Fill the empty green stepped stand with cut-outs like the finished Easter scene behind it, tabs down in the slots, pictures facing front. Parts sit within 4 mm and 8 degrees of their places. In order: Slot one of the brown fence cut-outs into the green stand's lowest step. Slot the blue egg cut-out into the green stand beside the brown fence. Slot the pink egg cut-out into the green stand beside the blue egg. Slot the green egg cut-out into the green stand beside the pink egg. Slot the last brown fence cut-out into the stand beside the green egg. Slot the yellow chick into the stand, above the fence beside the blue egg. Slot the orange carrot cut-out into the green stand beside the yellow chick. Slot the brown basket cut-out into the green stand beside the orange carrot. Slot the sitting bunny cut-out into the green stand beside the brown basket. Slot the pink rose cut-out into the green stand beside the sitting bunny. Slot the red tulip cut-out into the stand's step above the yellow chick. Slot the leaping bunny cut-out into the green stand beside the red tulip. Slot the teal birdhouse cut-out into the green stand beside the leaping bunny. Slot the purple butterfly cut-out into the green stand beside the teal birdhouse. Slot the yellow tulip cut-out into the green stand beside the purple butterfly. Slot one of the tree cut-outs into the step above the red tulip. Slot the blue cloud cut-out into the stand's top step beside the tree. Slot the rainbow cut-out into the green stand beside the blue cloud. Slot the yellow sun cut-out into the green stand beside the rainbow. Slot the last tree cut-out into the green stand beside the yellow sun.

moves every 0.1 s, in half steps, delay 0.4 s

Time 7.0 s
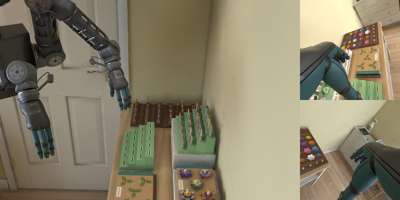C532 R424671465500600499549500413096t515488623i521606624m504606625r487607622e323648481 L469701573499600500452500588096t515512623i521394624m504394625r487393622e402589576

E602472
E616468
E609470
E583477
hold
hold
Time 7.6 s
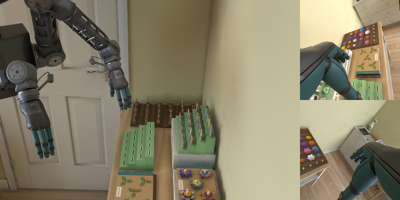C532 R424671465500600499549500413096t515488623i521606624m504606625r487607622e323648481 L469701573499600500452500588096t515512623i521394624m504394625r487393622e402589576

hold
hold
hold
hold
hold
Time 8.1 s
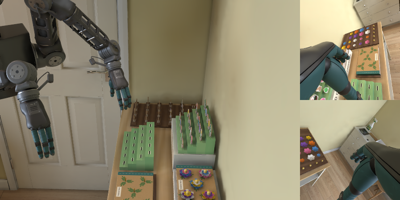C532 R424671465500600499549500413096t515488623i521606624m504606625r487607622e323648481 L469701573499600500452500588096t515512623i521394624m504394625r487393622e402589576

hold
Li501500500r500507501
Li502500500m501500500r500533498
Lm502500500r502562474
Li502500500r502556453
Lr504531450
Lr502508471
hold
